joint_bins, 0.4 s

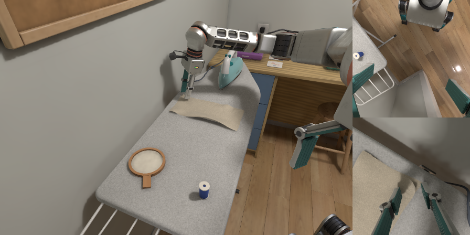R joints -41 66 54 89 -145 107 -53, 329 -805 914, 17 -10 -98, -4 -99 10, 44. L joints 113 2 -85 90 -107 118 -129, 414 -65 1155, 0 0 -100, 0 100 0, 144. Torso joints 313. Camera 660 5 1422, -26 -76 -60, -94 35 -4

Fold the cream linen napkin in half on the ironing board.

105 129 165 151 115 155 112 79 128 128 128 128 128 128 128 255 128
